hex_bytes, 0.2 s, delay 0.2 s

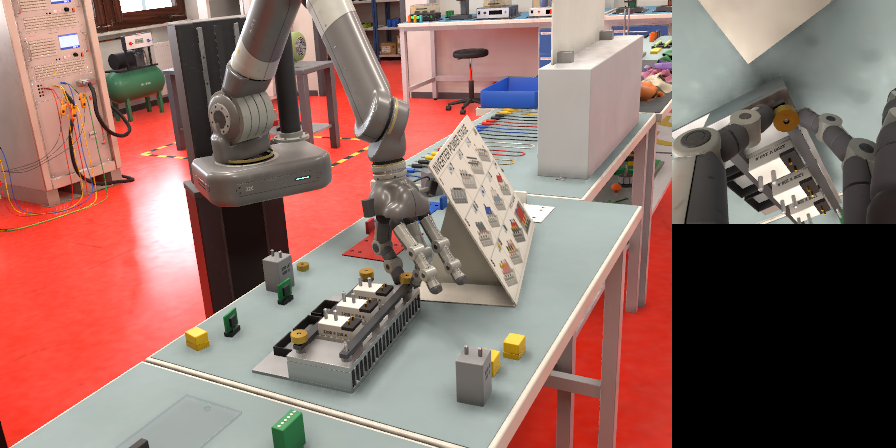R 81 527 1188, 9 99 -14, 57 -16 -81, 23, tips 0 -23 175, 30 107 171, 0 23 178, -30 112 167. Base. Camera 606, -3 34 94, 100 8 0

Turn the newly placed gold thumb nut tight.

80880180080A8B6441F4C80088C7CD8007A184B80072F7A780075D87B800800800
